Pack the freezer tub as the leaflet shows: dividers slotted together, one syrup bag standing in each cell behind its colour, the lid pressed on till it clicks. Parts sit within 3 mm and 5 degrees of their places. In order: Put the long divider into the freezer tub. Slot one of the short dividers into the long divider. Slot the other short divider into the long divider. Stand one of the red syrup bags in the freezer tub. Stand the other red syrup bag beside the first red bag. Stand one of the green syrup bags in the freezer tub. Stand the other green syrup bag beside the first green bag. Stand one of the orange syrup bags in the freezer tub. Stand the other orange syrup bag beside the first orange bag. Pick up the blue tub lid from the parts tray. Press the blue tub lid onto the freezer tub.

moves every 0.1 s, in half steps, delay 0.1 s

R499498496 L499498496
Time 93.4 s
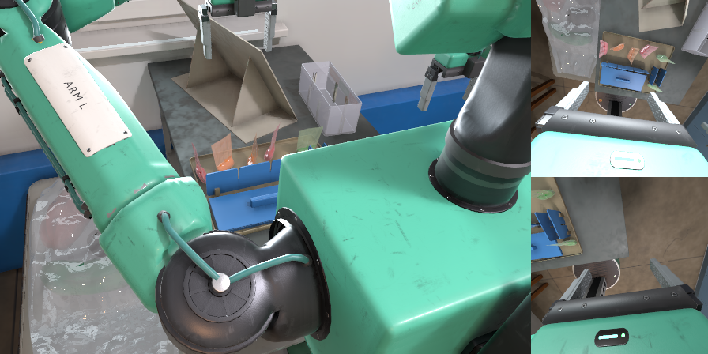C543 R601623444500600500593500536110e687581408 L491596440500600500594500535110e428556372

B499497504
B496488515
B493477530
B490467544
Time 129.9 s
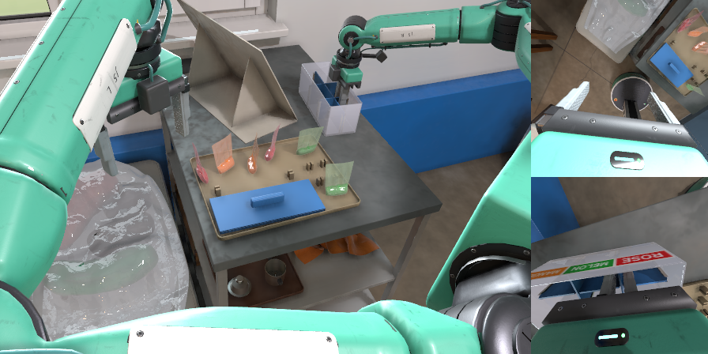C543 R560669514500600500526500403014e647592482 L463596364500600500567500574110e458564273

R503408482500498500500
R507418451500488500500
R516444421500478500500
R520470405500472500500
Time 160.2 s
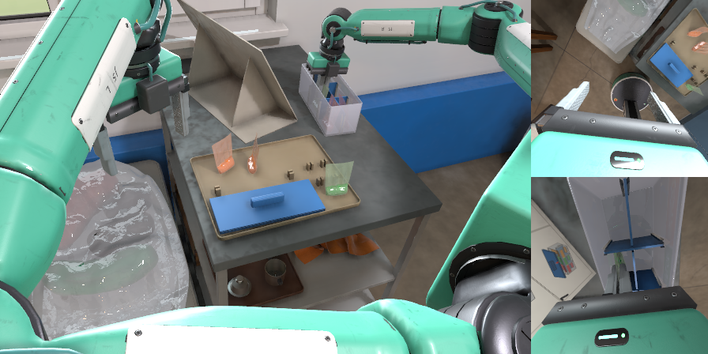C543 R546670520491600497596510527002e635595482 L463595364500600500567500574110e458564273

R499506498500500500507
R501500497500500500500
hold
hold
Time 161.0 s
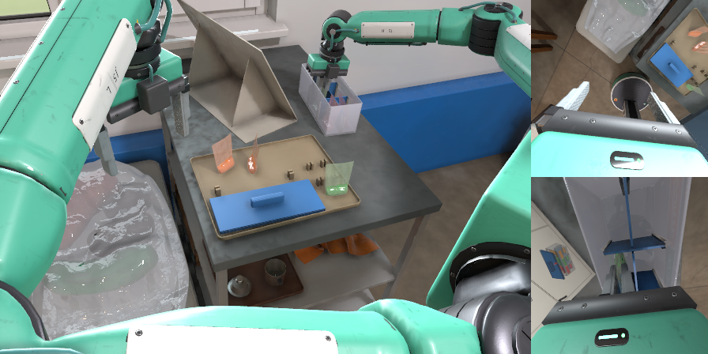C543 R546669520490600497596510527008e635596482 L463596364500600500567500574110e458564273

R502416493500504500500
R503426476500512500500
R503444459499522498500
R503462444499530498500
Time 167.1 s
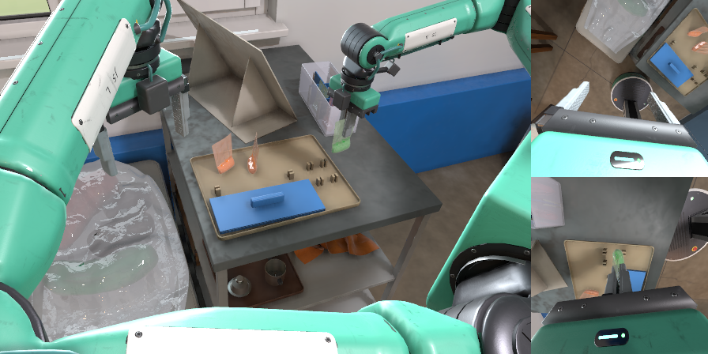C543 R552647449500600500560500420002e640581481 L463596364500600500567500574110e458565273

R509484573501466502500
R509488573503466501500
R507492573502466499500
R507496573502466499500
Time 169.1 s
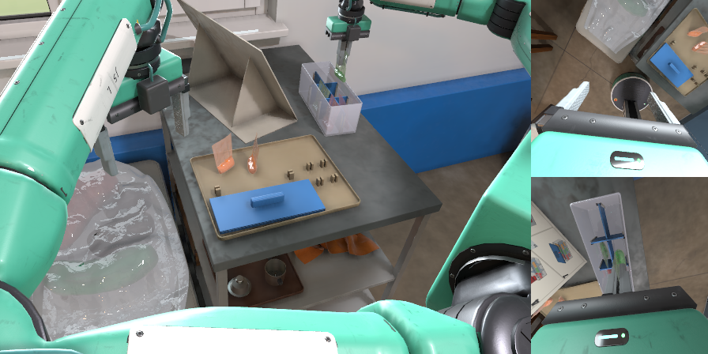C543 R558643524500600499596500526002e643585482 L463596364500600500567500574110e458565273

hold
hold
hold
hold
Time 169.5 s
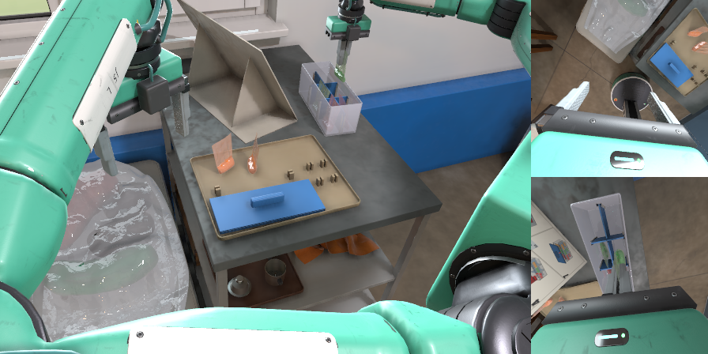C543 R558643524500600500596500526002e643585482 L463596364500600500567500574110e458565273

hold
R503510497502498499500
R503526497503498497500
R504548499504500494500
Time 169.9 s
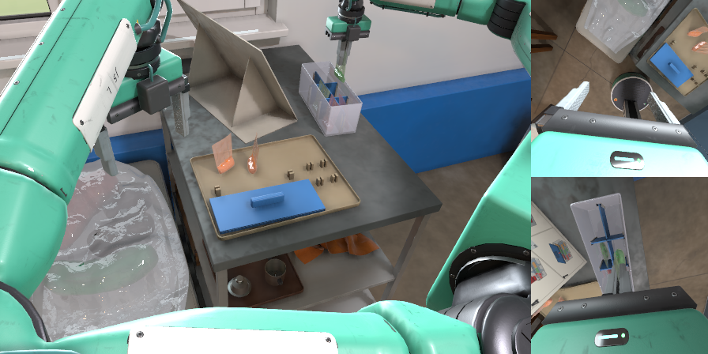C543 R558644524500600500596500527002e643585482 L463595364500600500567500574110e458565273

R504564499502500493500e480518502
R504574499502500493500e477518501
R502574499503500495500
R501566497503500495500
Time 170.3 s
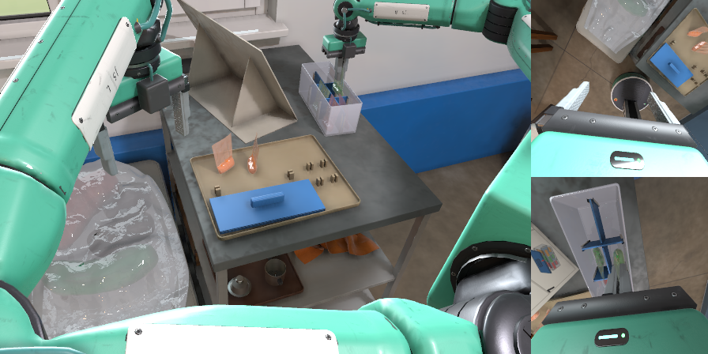C543 R559658524505600502596494527002e640589482 L463595364500600500567500574110e458564273

R504554499503500495500
R504536499
R501520497501500497510
R501506497500500500507
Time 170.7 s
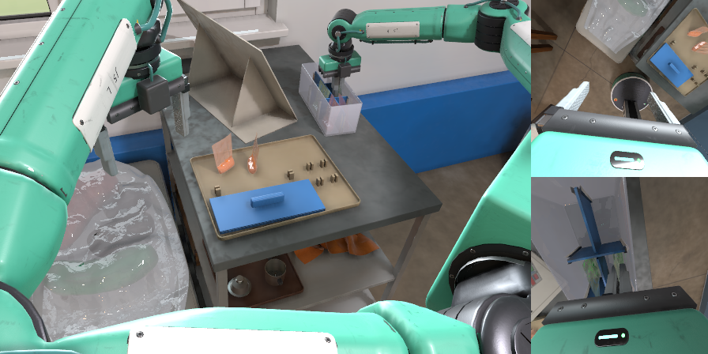C543 R559671524509600503596491527002e638593482 L463596364500600500567500574110e458565273

R501500497500500500500
hold
hold
hold
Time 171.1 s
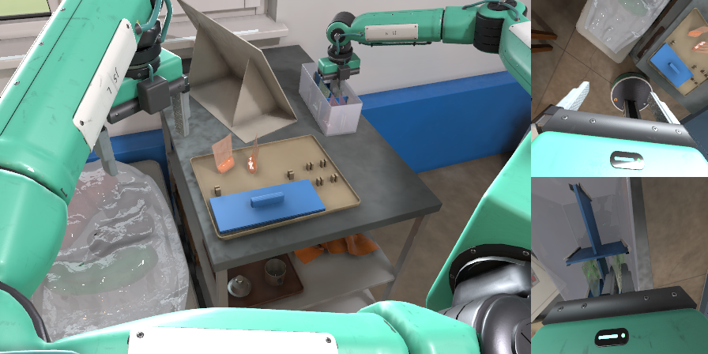C543 R559672524509600503596490527008e637594482 L463596364500600500567500574110e458565273

hold
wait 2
R501478497
R501454497
R501426496
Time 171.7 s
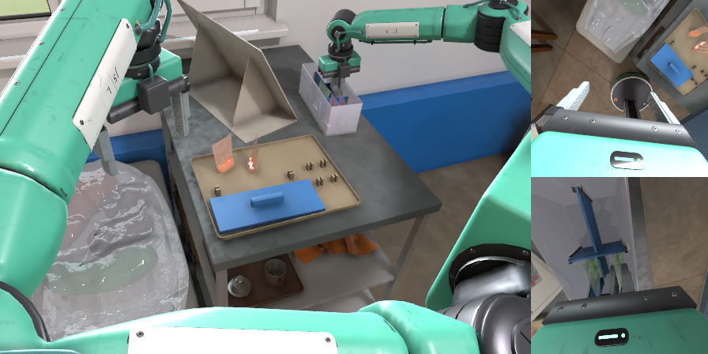C543 R559669524509600503596490527008e637593482 L463596364500600500567500574110e458565273

R498408488
R488418458
R478440427499502503500
R475466409499504503500
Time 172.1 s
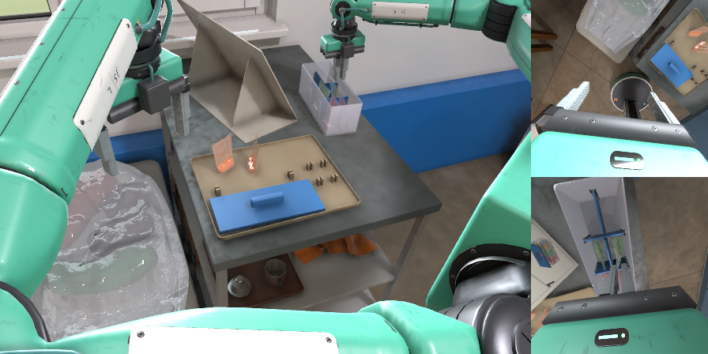C543 R557652518509600503596491527008e640587482 L463595364500600500567500574110e458565273

R472484402499504503514e494488500
R467498399499504503500e487492500
R461504399499504503500e473496500
R450506405497502503500
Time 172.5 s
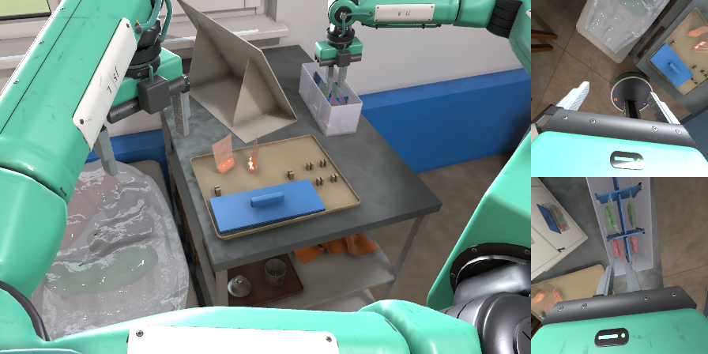C543 R550649497507600503597493524022e641584482 L463595364500600500567500574110e458564273

R442504412497502505500
R435504416499504504500
R428504422499504503500
R424504428499504503500
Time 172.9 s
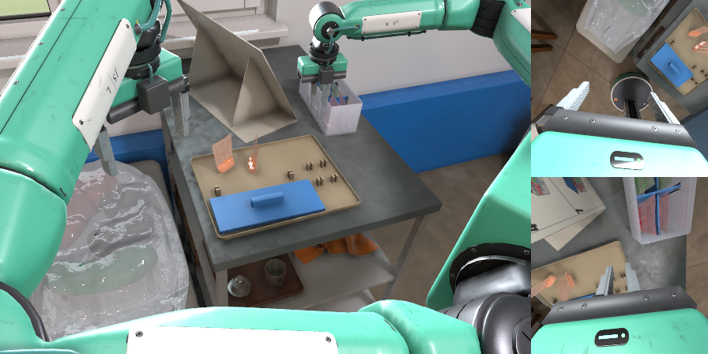C543 R537650478504600502598495521022e631584482 L463596364500600500567500574110e458565273

R419504432499502504500e415498486
R418504436499502504500
R415504439499504504500
R414504444499504504500
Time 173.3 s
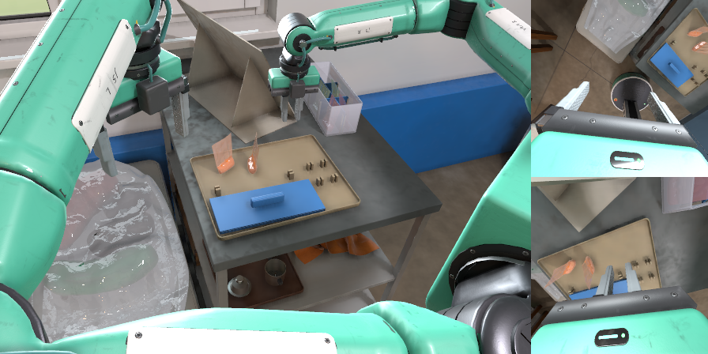C543 R518652463502600501598497519022e612584479 L463596364500600500567500574110e458565274

R416504450499502504500
R432502459499502504500
R455500473
R481500487
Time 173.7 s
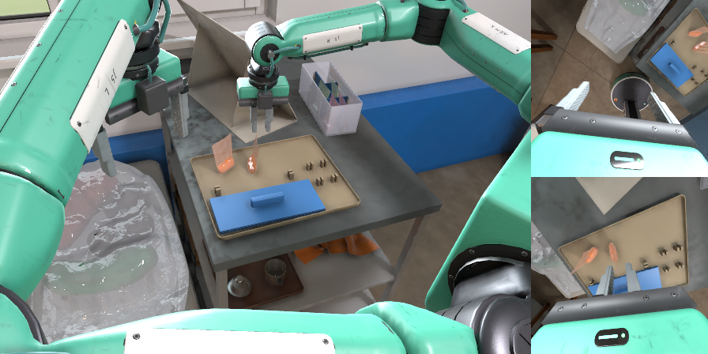C543 R501653453500600501599500517022e595586473 L463596364500600500567500574110e458565273

hold
hold
R503498501
R503500501
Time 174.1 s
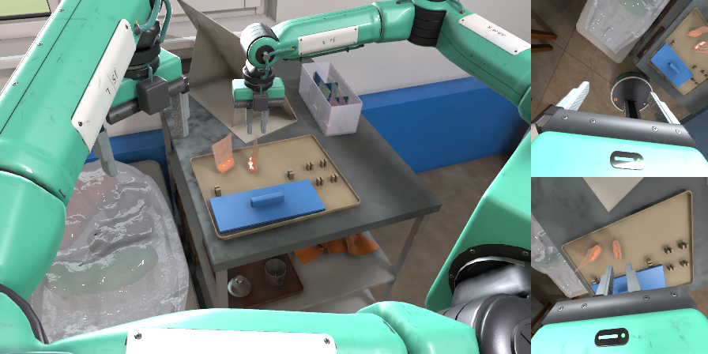C543 R500653452500600501599500517022e592587472 L463596364500600500567500574110e458565273

R503510501500502500500
R501524504498506501497
R501544504
R503560501500502500497
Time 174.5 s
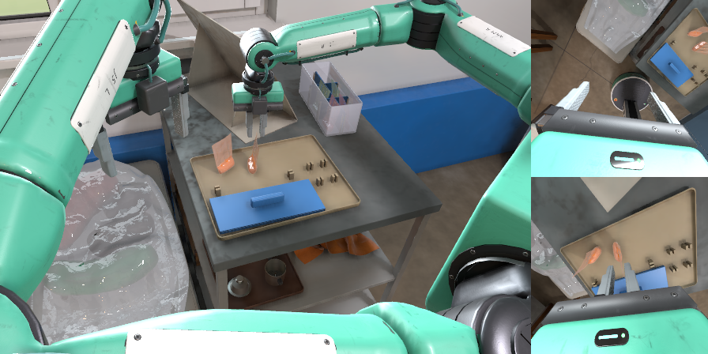C543 R499657453500600500599500514019e592588472 L463596363500600500567500574110e458565273

R504562499
R502554499500500500497e487524494
R502538499
R502518499501500502497
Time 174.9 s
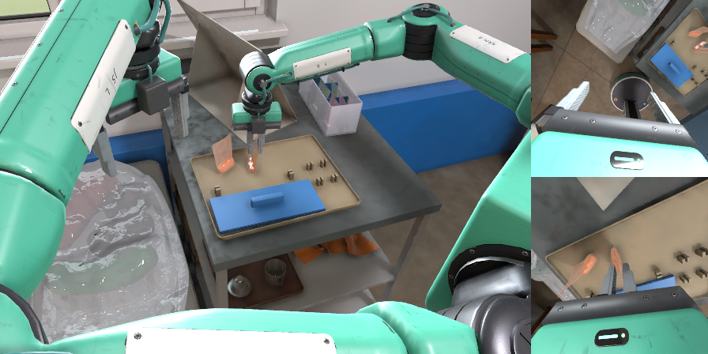C543 R500670453500600500599500514013e590594471 L463596364500600500567500574110e458565273

R504506499
R504500501500500500497
hold
R502498499500500500497
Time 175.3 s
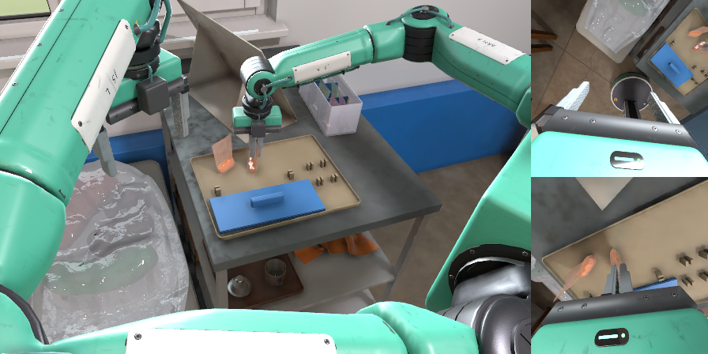C543 R500672453500600500599500514004e590596471 L463596364500600500567500574110e458565273

R502496499
R502486499
R502470499
R505444503
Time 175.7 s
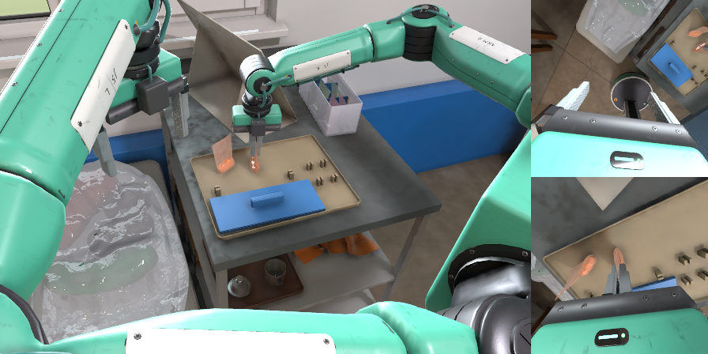C543 R500670453500600500599500514002e590595471 L463596364500600500567500574110e458565273

R508420506500498500509
R519410513
R528408520500496500500
R538412534
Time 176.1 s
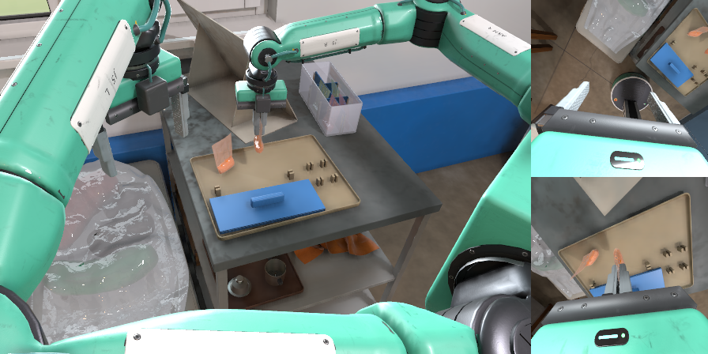C543 R502653455500600500599500515002e594588473 L463596363500600500567500574110e458565273

R550422543500498500500
R559434550498496501500
R565446557
R567458564500498500500e560484516
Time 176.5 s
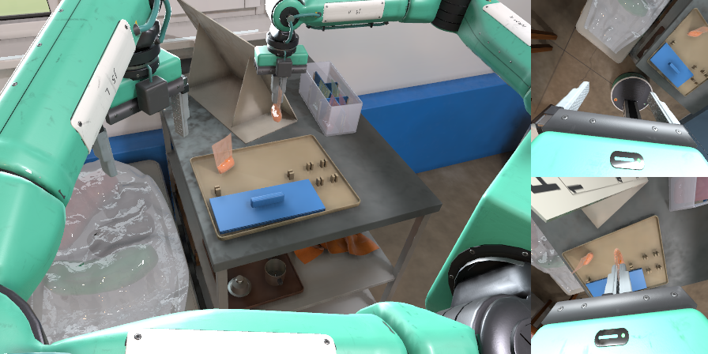C543 R513637465499600500598501518002e606580477 L463596364500600500567500574110e458565273

R567468569501496497500e563486513
R563478576e552494510
R556488583500498500500e545500508
R548496589500496500500
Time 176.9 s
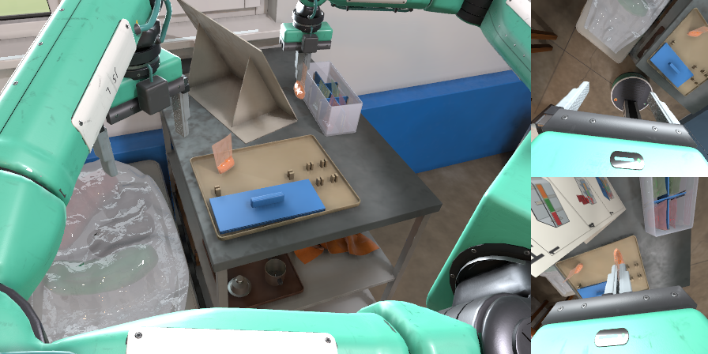C543 R527631481500600500598500520002e621577480 L463595364500600500567500574110e458565273

R541502592
R534508592502498499500
R530514593502496499500
R526518592
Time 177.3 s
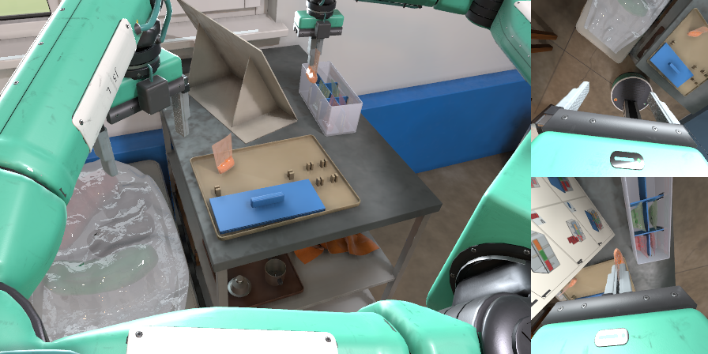C543 R535632502500600500597500523002e628579481 L463596364500600500567500574110e458565273

R520520594500498500500
R517524596502496499500
R514528594
R512528587503498501500
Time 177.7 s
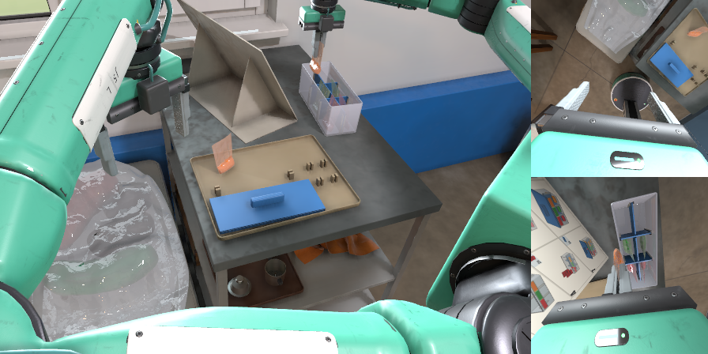C543 R540638524500600499597500525002e625583481 L463596364500600500567500574110e458565273

R508526577503496501500
R505518553
R502510531
R500502513
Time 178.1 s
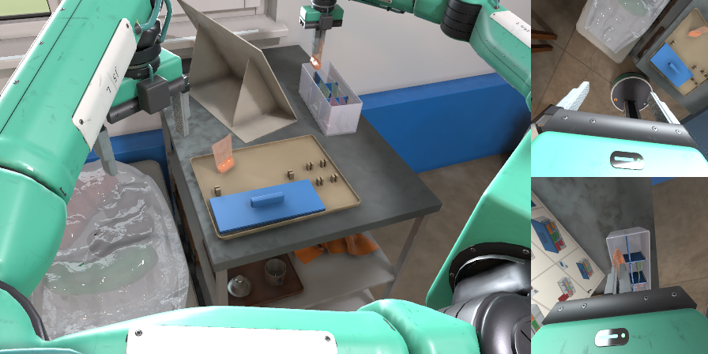C543 R541643539500600500596500527002e616586480 L463596364500600500567500574110e458565273

hold
R501498497
hold
hold
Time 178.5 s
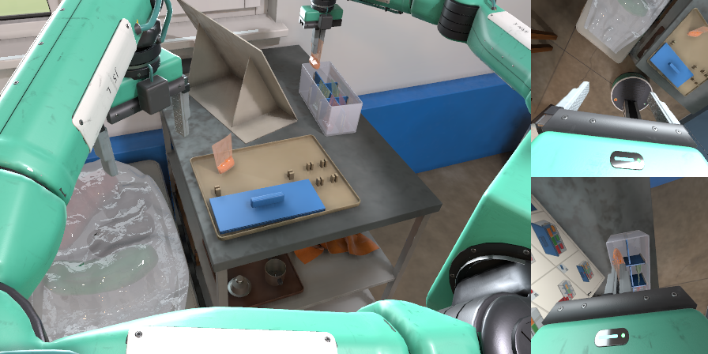C543 R541643540500600500596500527002e614587480 L463595364500600500567500574110e458565273

hold
hold
R501510497499500503500
R499526496497500505500
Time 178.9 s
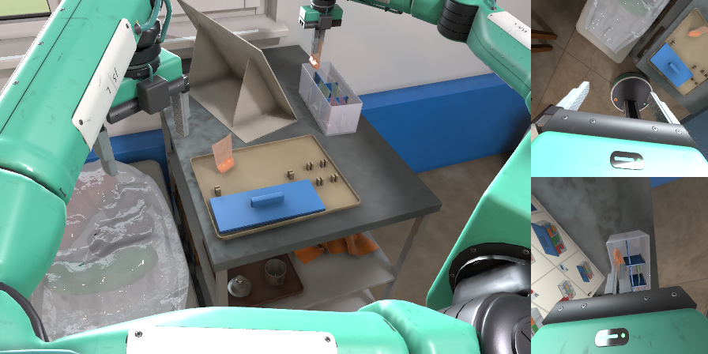C543 R541644540499600500596500527002e614587480 L463596364500600500567500574110e458565273

R499548498497500505500
R499562498498500507500
R501572496500500506500
R501572497500500506500
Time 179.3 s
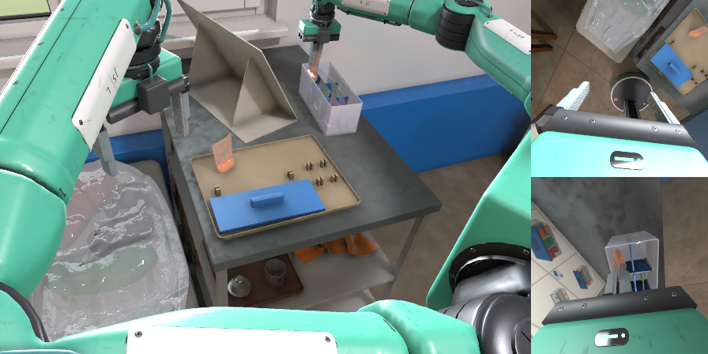C543 R540656540495600498596505527002e615592480 L463596364500600500567500574110e458565273

R501566497498500507500
R499556498498500507500
R499538496
R501520496501500502510
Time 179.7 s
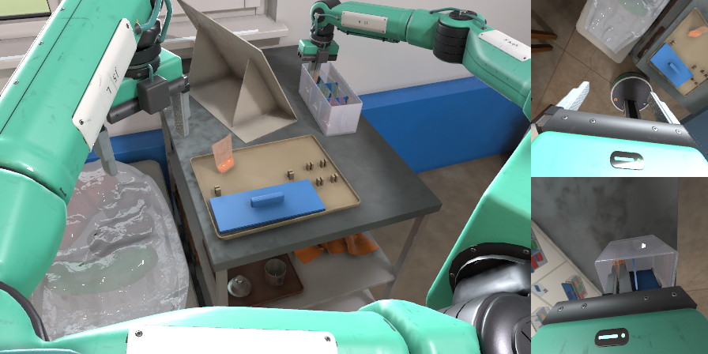C543 R540670540491600497596510527002e615600480 L463596364500600500567500574110e458565273

R501504497501500502507
hold
hold
hold
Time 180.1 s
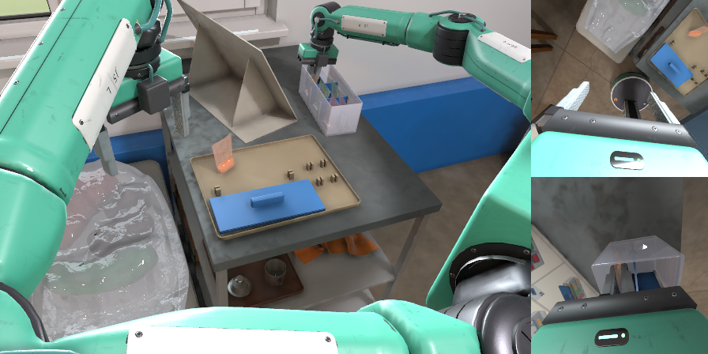C543 R540672540490599497596511527008e616602479 L463595364500600500567500574110e458565273

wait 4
R503496497
hold
hold
hold
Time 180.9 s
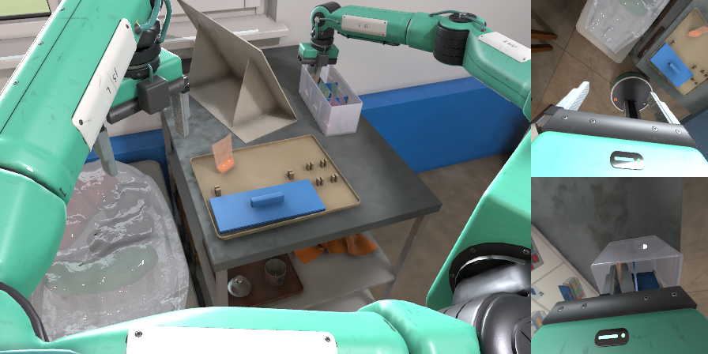C543 R540672540490599497596510527008e616601480 L463596364500600500567500574110e458565273

hold
R501476496
R501452496
R501422496e501458502
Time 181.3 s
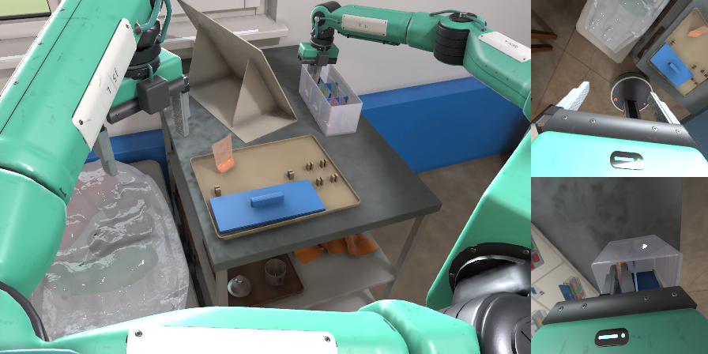C543 R540670539490599497596510527008e616601480 L463596364500600500567500574110e458565273

R501402489500502500500
R499398471499508498500
R498406450499514498500
R498414435501518497500
